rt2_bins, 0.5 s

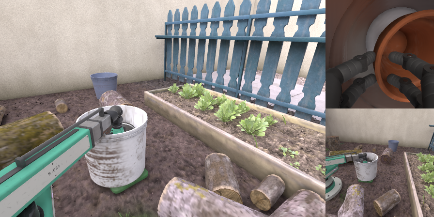R 509 402 201, 0 1 -100, -24 97 1, 17, tips 19 -12 147, 18 21 146, -18 18 146, -18 -12 147. Camera 222 -512 849, 51 77 -38, 84 -55 1

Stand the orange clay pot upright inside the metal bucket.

0 128 128 128 128 128 128 81 127 99 125 128 142 129 128 142 129 128 108 128
